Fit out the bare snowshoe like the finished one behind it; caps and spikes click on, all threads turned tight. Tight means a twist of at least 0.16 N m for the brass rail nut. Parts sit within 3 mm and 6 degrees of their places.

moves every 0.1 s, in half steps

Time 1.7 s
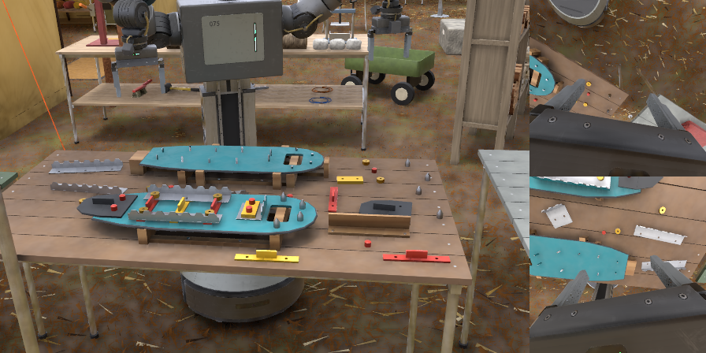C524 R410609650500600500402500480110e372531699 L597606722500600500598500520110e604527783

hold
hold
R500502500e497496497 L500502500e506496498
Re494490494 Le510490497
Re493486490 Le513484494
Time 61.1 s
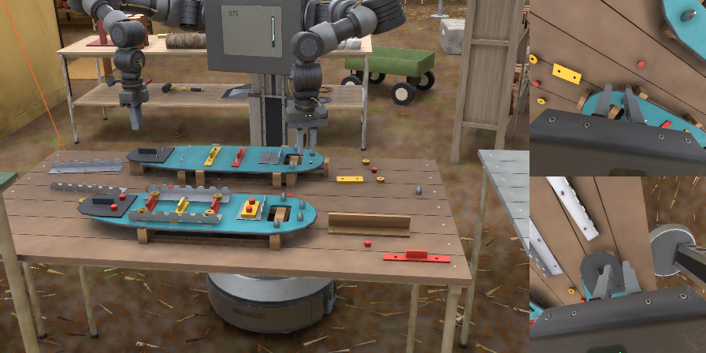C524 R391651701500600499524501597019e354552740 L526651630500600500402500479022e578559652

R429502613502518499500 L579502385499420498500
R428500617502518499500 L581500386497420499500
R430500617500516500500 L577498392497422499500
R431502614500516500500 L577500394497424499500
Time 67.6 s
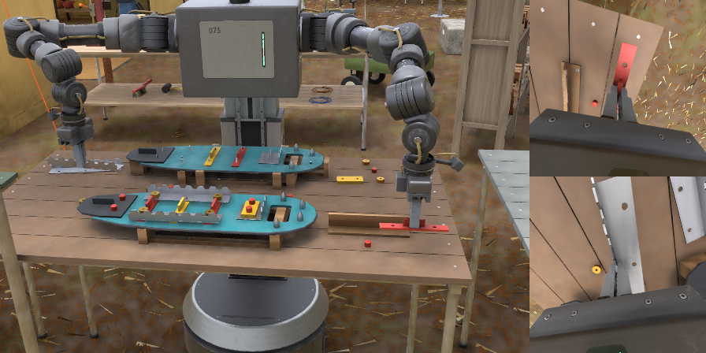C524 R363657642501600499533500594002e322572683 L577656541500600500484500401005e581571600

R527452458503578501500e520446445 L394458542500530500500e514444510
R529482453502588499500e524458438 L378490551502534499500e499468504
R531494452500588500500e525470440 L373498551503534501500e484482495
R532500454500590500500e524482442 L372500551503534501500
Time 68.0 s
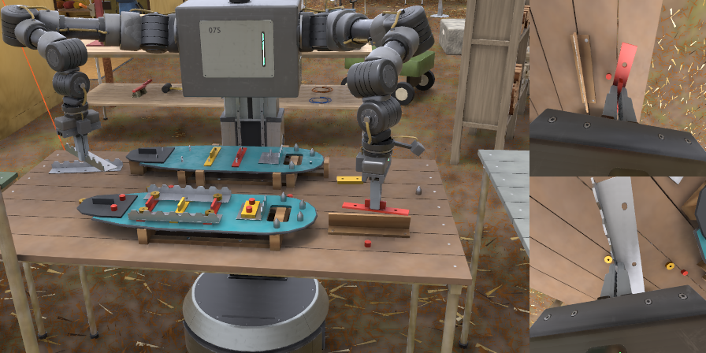C524 R369651633500600500579500561002e326563672 L555651550501600500463500407005e582563601

R530500457500588500500e526490443 L372500553501534502500
R530498455500588500500e525488448 L374500553501534502500e453488484
R532498454498588501500e526490450 L374500553501536502500e438478482
R532498454498590501500e529492451 L374500553502536499500e426480479
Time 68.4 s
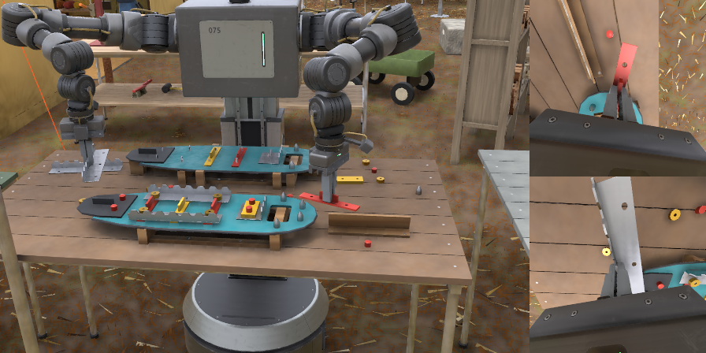C524 R375651624500600500600500504002e332560660 L529651561500600499442500419005e572560598

R530500455499588498500e527494454 L376500552502534499500e419488482
R530498455499588498500 L375500550501534502500e417496482
R530498455500590500500 L374500553501534502500e407496485
R532498454500588500500 L374500553500534500500
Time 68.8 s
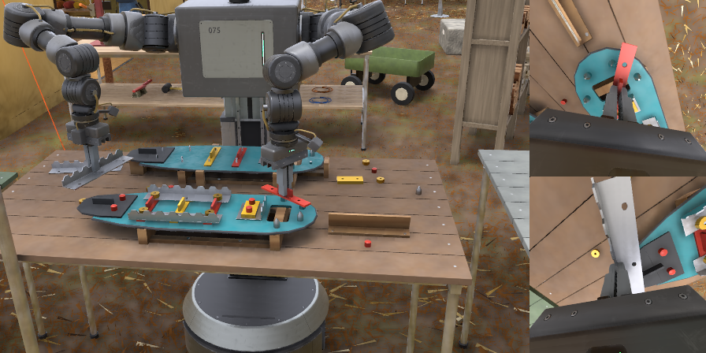C524 R381651615500600500584500446002e337559651 L504651571500600500424500435005e555558595

R532498454500588500500 L376498552500534500500
R530498457498586501500 L373498551501536502500
R527498460498580501500 L375500550501536502500
R522498470500562500500 L376500552500534500500
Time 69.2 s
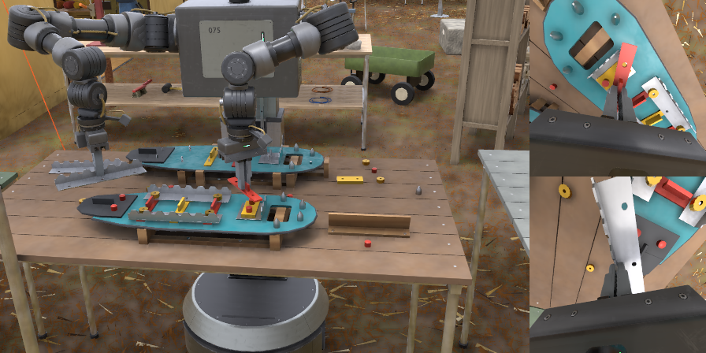C524 R386651606500600500540500408002e343560643 L479651581500600500411500455005e534558594

R514498479500542500500 L382500550500532500500e389496521
R508498491500522500500 L396500543500528500500
R503498497 L417498535498524501500
L441498525499518503500
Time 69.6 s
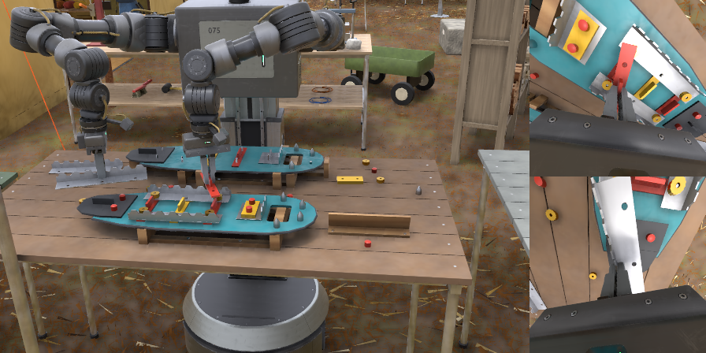C524 R388651603500600500521500402002e346561640 L458651590501600500403501474005e514558599

L461498517501512502500
L482500508
hold
hold
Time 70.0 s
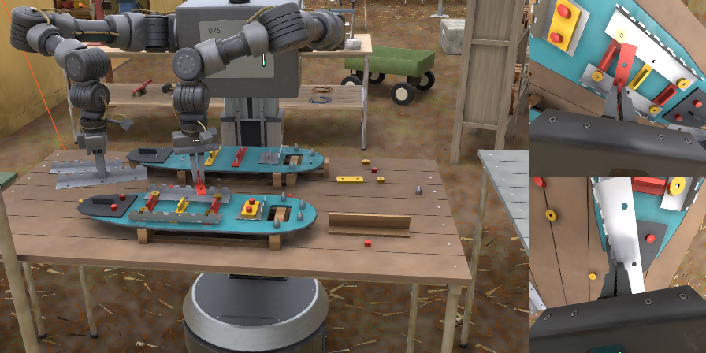C524 R388651603500600500521500402002e346561640 L453651592500600500402500479005e509559601

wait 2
L500500500
B497500498
B489500492
B477500483
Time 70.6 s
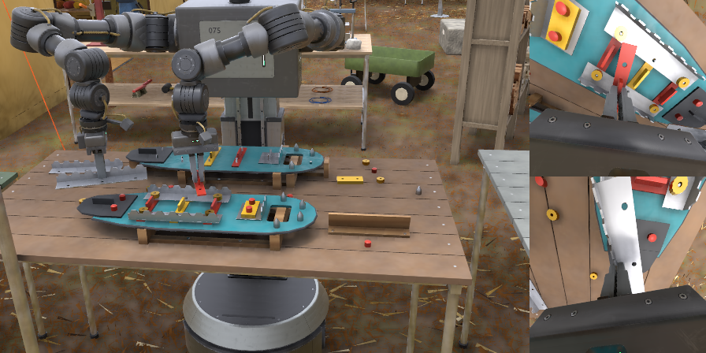C524 R388651605500600501520501402002e345561643 L452652594500600501402500480005e508559602

B465501474
R497494511 L499494511 B454501466
B446502461
B439502457
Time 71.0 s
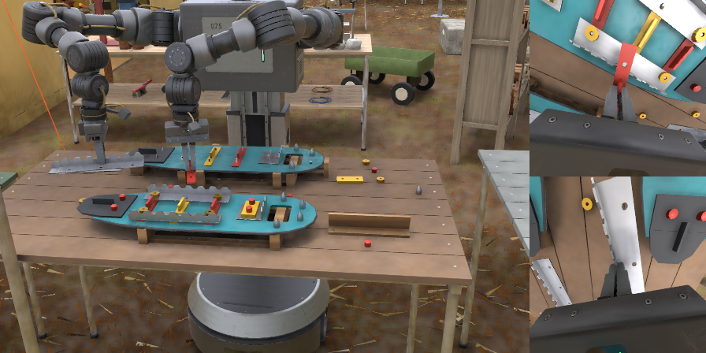C524 R381651633500600500511500401002e342561674 L444651616500600500401500489005e501559619

B437503455
L502498499 B435503454
B435503455
B437503458
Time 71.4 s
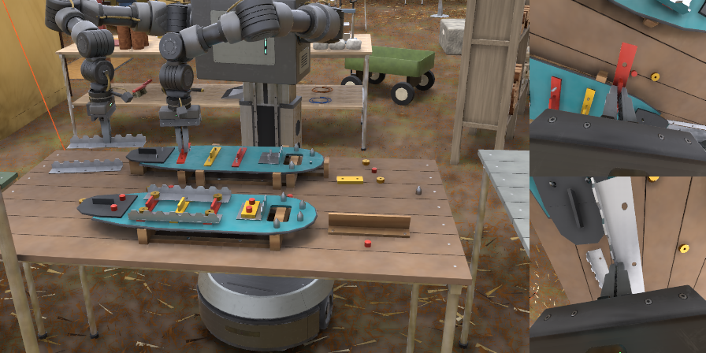C524 R376651675500600500497500400002e344561721 L436651649500600500400500503005e493559644

B445502462
B452502467
B462501474
B473501482
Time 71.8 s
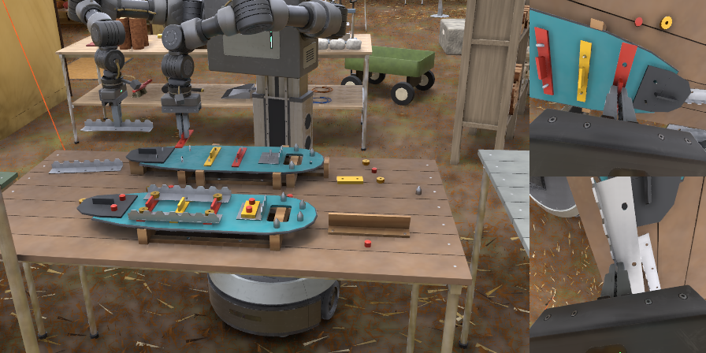C524 R377651707500600500487500401002e349561756 L434651676500600500401500513005e489559664

R502500493 L501502496 B486500491
hold
hold
R499502496
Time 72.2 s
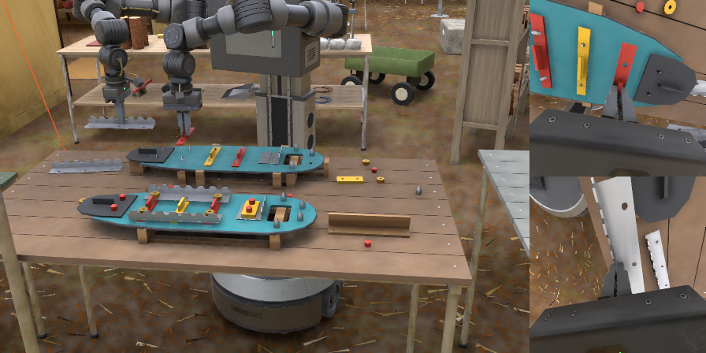C524 R378651711500600500486500401002e350561761 L434651679500600500401500515005e490559667

hold
hold
hold
hold
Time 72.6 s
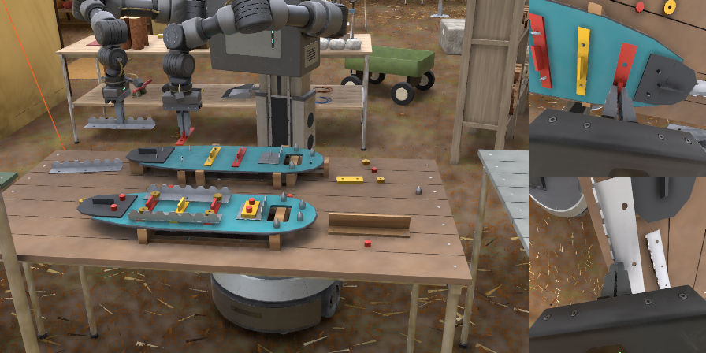C524 R377651712500600500486500401002e350561761 L434651679500600500401500515005e489559667

hold
hold
hold
hold
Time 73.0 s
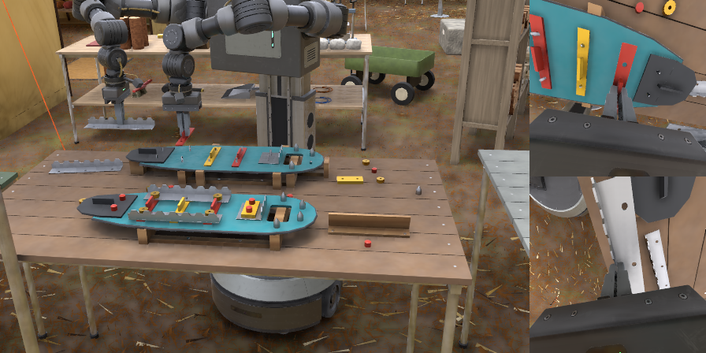C524 R377651711500600500486500401002e350561761 L434651679500600500401500515005e489559667

L499508498
L498516494
L498520492
L500516494
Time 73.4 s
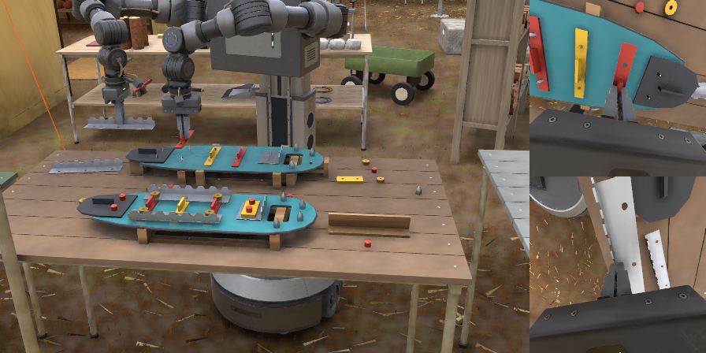C524 R377651711500600500486500401002e350561761 L433653678500600500401500515005e489560667

L501510497
hold
L500500500
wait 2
L500512500
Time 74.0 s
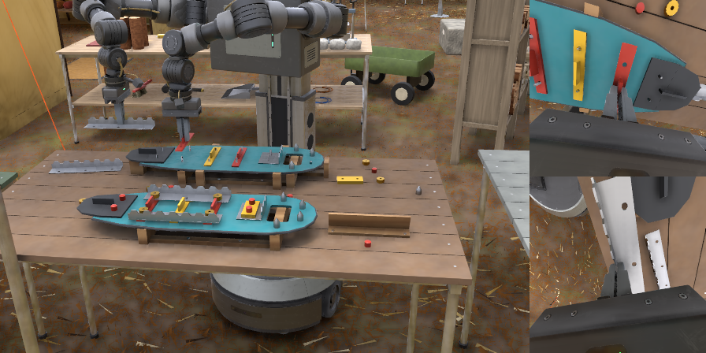C524 R377651711500600500486500401002e350561761 L433655678500600500401500515005e489561667

L499524498
L499532498
L499534498
L500534500
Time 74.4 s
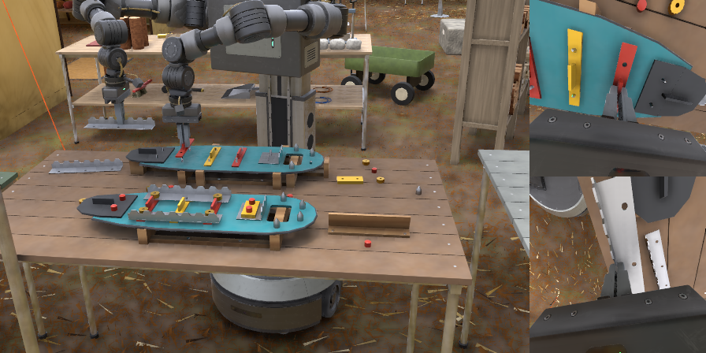C524 R377651711500600500486500401002e350561761 L433660677500600500401500515005e488566667

L501532502
L502526499
L502520499
L502512499
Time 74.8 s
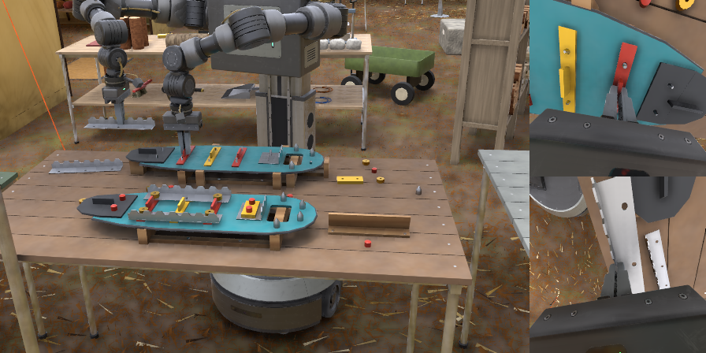C524 R377651711500600500486500401002e350561761 L433666677500600500401500515005e487570667

L500506500500500500517
hold
hold
hold
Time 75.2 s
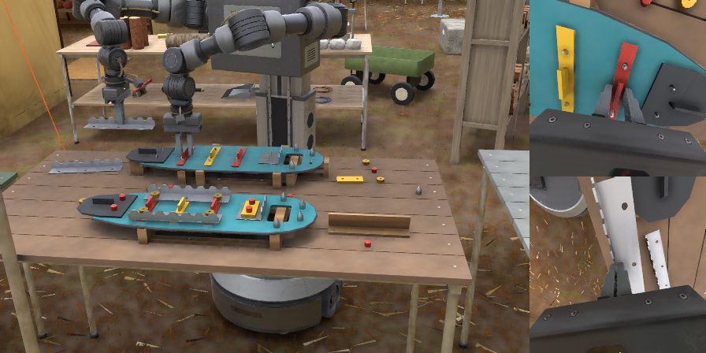C524 R377651711500600500486500401002e350561761 L433667677500600500401500515022e487570667

L500496500
L501486502
R502498499 L504468501
R514498498e507488489 L516440497
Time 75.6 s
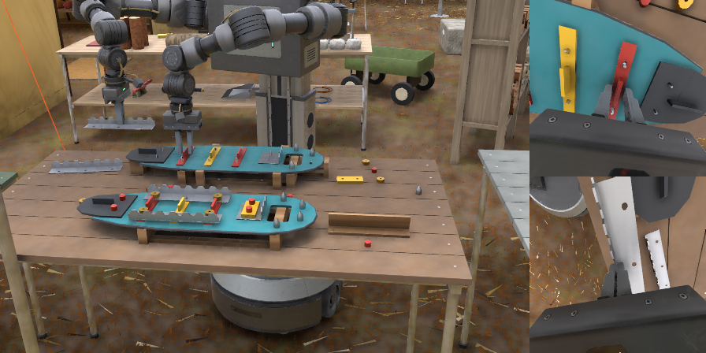C524 R377651711500600500486500401002e350561761 L433664678500600500401500515022e488568667

R532498494e512480479 L535422491500500500540
R561498487e524480457 L572432483500500500540
R588498480e533488439 L609458474500498500540
R611498473e546494420 L631482469500498500540
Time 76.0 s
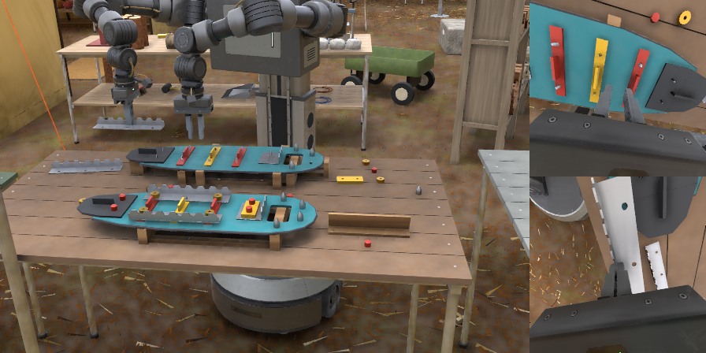C524 R388651709500600500485500401002e354558753 L446652675500600500401500514022e500558659

R624498469e556496411 L635494470500498500540
R631498471e568496405 L635500470502498499540e616484450
R630498473e577498406 L633500470502498499540e621488457
R628498472e583498411 L634500472501498497540
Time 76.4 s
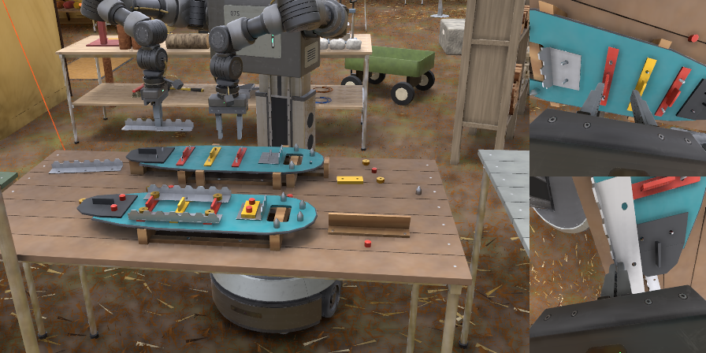C524 R413651703500600500485500401002e368557734 L472651668499600500401499513055e524555648

R629498471e590498415 L634500472499498498537
R629498471 L633500470500496500500
R624498473 L633500468
R614500474 L633500470
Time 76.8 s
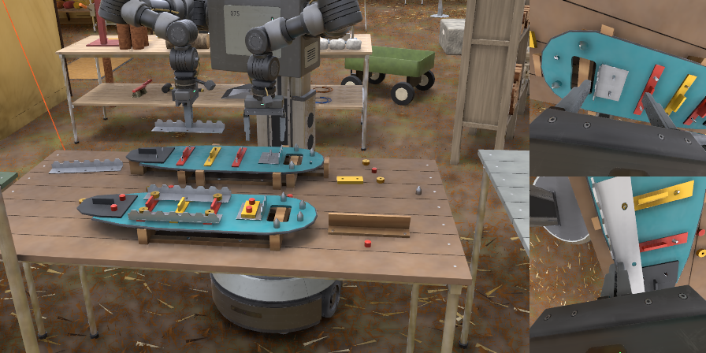C524 R438651697500600501486501401002e387557718 L499651662499600500401499511092e551555643

R598502477 L631500471499498498500
R579508483 L631500471e639504523
R557514488 L631500471499498498500
R534516494 L631498471500498500500
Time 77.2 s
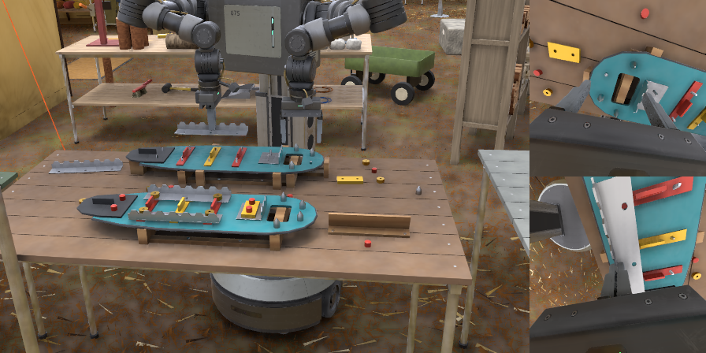C524 R455653693500600501486501401002e402560709 L526651655500600500400500510092e580557647

R514514498 L629500471500496500500
L628510472
R500504500 L620524474
L588548480499498498500e568536543
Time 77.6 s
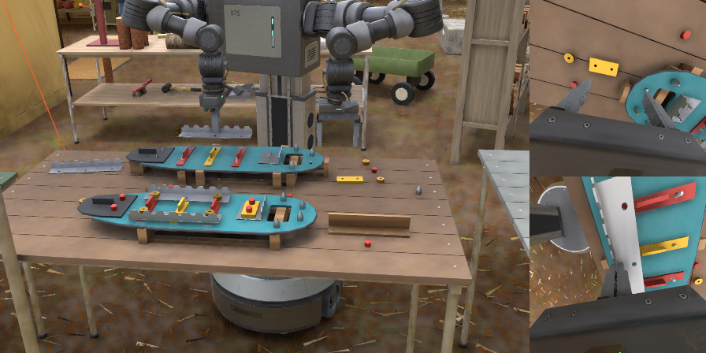C524 R457655693500600500486500401002e404561708 L551653650499600500400499508092e607564660

L553564487
L519556494
L504538499
L498518501
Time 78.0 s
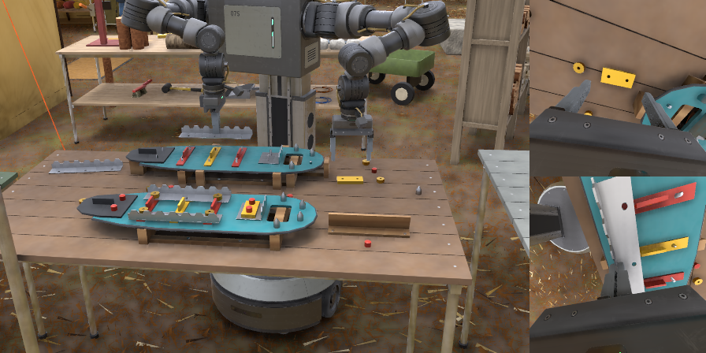C524 R457655693500600500486500401002e404562708 L558664648500600500400500507092e611569662

hold
hold
L500500500
L500500500
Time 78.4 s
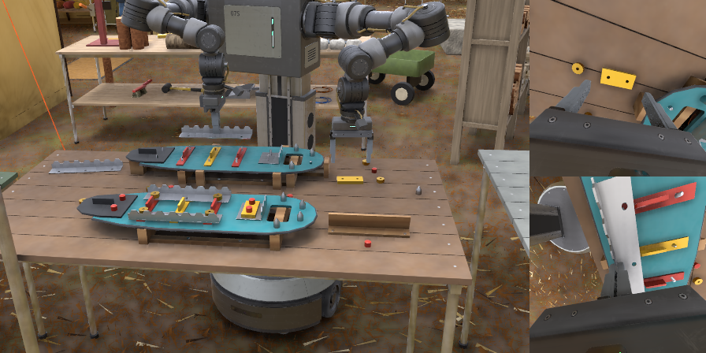C524 R457655693500600500486500401002e404562708 L558665648500600500400500507092e611570661

R498506501 L500504500
R499516503 L500514500
R501526504 L500528500
R501532502e501518496 L500544500
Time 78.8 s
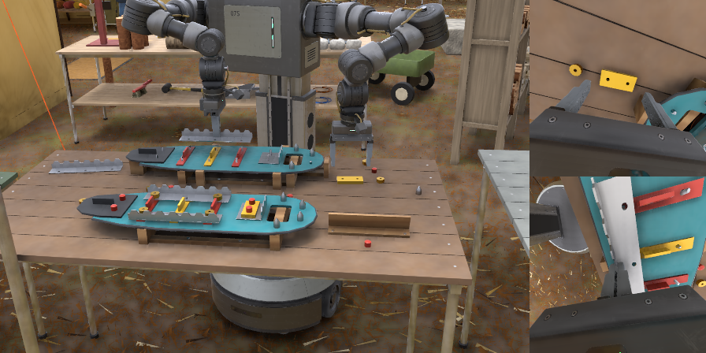C524 R457659693500600500486500401002e404564708 L558669648500600500400500507092e610571661

R501532502e505520496 L501554502e495538491
R500532500498500501500e501520496 L501556502e498546492
R501526502e501522497 L501546502e496540501
R500522500e501516497 L500530500
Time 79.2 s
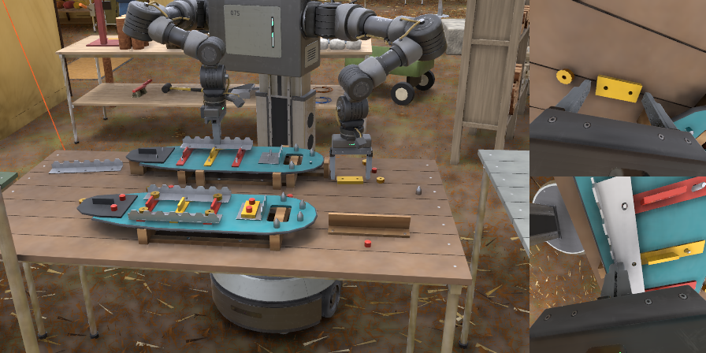C524 R457665693500600500486500401002e404568707 L558679648500600500400500507092e609578660

R499516503 L498516501500500500500
R500506500 L498506501
R500502500500502500515 L498502501500500500460
L500500500500500500460
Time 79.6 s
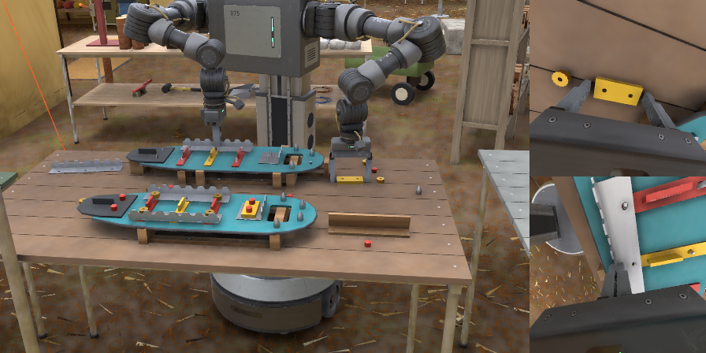C524 R457666693500600500485500401002e405570707 L558680648500600500400500507088e608579659

L500500500500500500460
L500500500500500500460
L500500500500500500490
L500500500500500500490
R500492500 L500492500500500500490
